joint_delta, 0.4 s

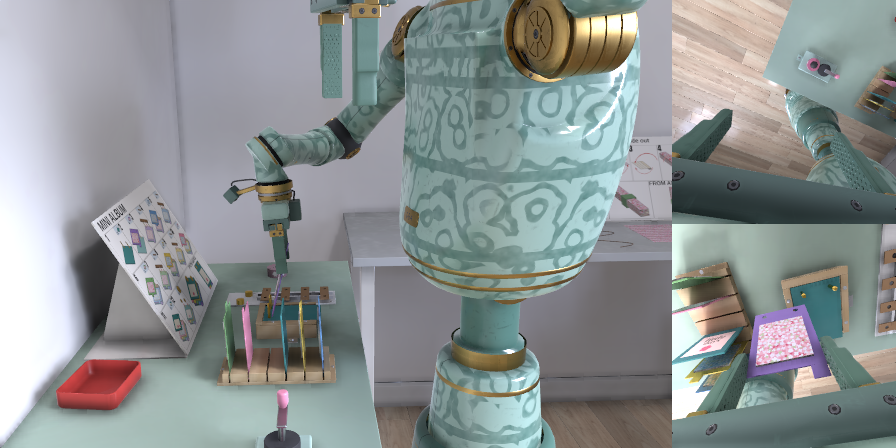R joints 25 47 -48 119 93 -120 -74, 316 -235 948, -8 2 -100, -21 -98 0, 79. L joints -3 140 11 122 159 -80 53, 333 318 1291, 0 0 -100, 0 -100 0, 110. Torso joints 469. Base. Camera 495 935 1321, -23 -94 -25, -97 24 -1

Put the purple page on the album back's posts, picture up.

R338579514651194631499495 L500500500500499500500500 B500500500
